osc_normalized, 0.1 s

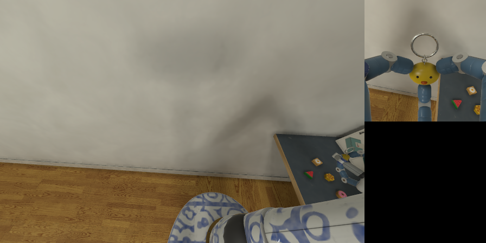R 297 -371 1138, 95 10 -31, -4 -91 -41, 31, tips 0 -24 132, 20 11 132, -20 11 133. Base. Head 2 48. Camera 18 154 1605, 67 2 -74, 4 -100 0

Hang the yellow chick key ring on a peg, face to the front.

[0.000, 0.000, 0.000, 0.000, 0.000, 0.000, 0.77, 0.000, 0.000, 0.000, 0.000, 0.000, 0.000, 0.000, 0.000, 0.000, -0.030, -0.064, -0.082, 0.000, 0.000]
